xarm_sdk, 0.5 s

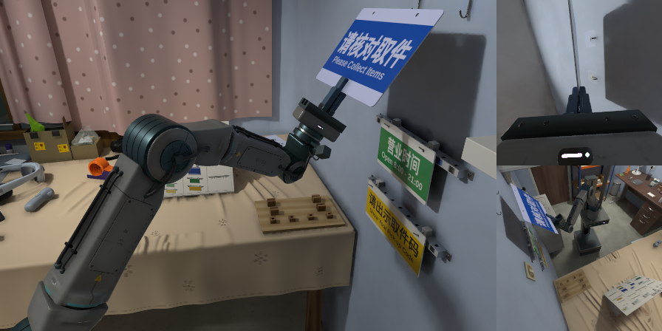R 490 -529 576, 15 -56 82, 18 -80 -58, 2. Base. Camera -312 -356 763, 90 5 -43, 4 -100 -3
arm.set_servo_cartesian([489.8, -528.9, 576.4, -35.4, -1.5, -166.6])
arm.set_gripper_position(13)
base.move(0.0, 0.0, 0.0)

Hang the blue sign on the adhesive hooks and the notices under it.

arm.set_servo_cartesian([493.7, -601.6, 588.1, -30.4, 0.4, -169.9])
arm.set_gripper_position(0)
